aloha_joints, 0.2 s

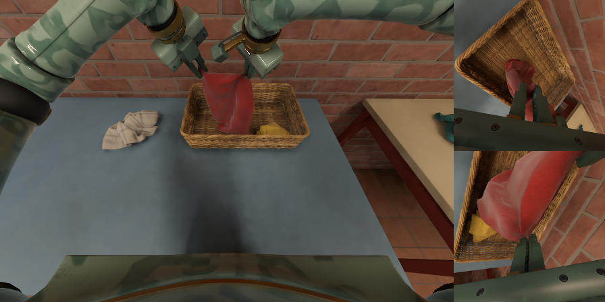R joints 121 22 -98 100 106 -96 -20, 573 -61 274, 53 0 -85, 66 62 42, 2. L joints 94 28 -62 99 107 -110 -42, 576 73 279, 40 -29 -87, 50 -72 48, 12. Torso joints 275. Base. Head 0 56. Camera 164 0 497, 56 0 -83, 0 -100 0
[1.635, 0.488, -1.075, 1.725, 1.876, -1.915, -0.734, 0.10, 2.114, 0.389, -1.712, 1.750, 1.854, -1.673, -0.342, 0.02, 0.275, 0.000, 0.000, 0.000, 0.001, 0.978]

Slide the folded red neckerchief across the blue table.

[1.712, 0.461, -1.068, 1.656, 1.921, -1.954, -0.745, 0.06, 2.171, 0.383, -1.702, 1.707, 1.881, -1.680, -0.380, 0.01, 0.275, 0.000, 0.000, 0.000, 0.002, 0.977]
